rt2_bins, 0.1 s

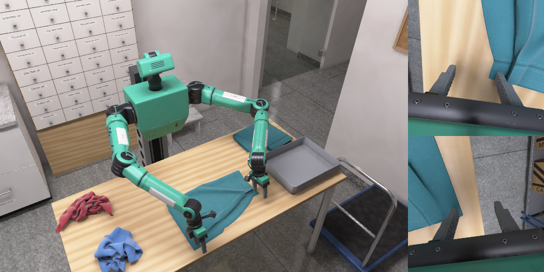R 834 -170 47, 30 1 -95, 95 2 30, 62. L 718 269 46, 21 1 -98, -98 -3 -21, 70. Base. Camera 1590 -586 1369, -68 40 -62, 51 86 -1

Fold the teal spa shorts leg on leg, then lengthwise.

0 120 132 133 126 135 132 130 123 122 133 128 135 131 112 128 128 128
